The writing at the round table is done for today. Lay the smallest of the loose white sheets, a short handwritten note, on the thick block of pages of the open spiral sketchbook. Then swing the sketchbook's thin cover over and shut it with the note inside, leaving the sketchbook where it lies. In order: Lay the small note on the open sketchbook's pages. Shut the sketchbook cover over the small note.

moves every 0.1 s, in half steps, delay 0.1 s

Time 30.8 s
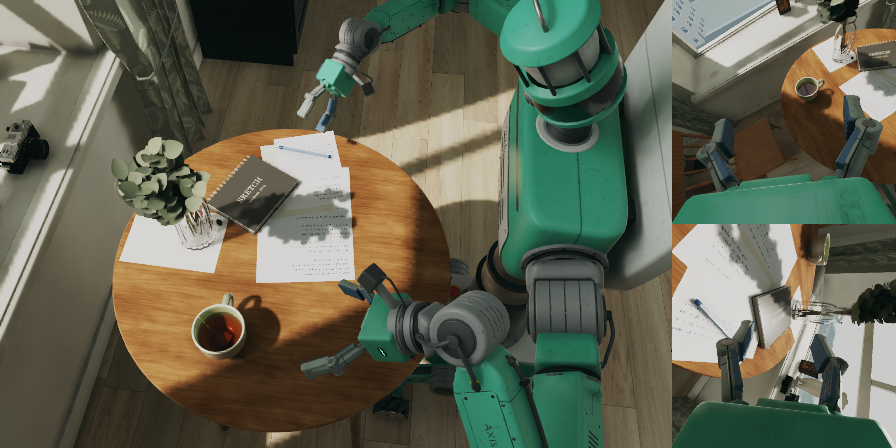C559 R490765478450545426454414478070e586746568 L498699330421557524537512592116e571715253

hold
hold
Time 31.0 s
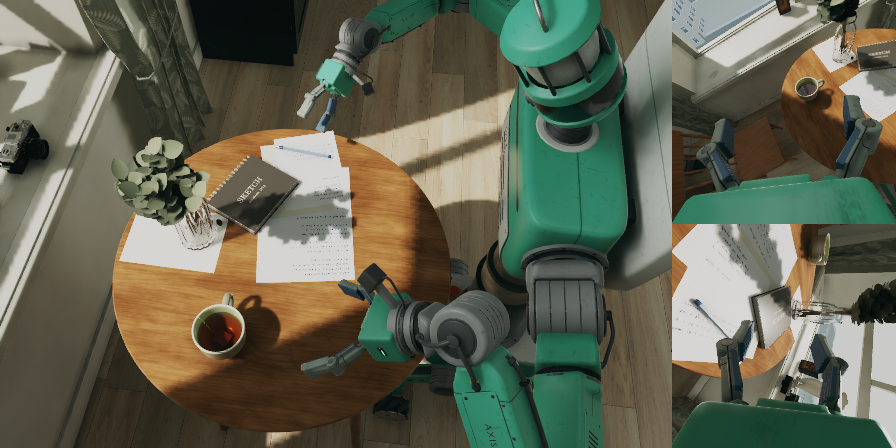C559 R490765478450545426454414478070e586746568 L498699330421557524537512592116e571715253

done
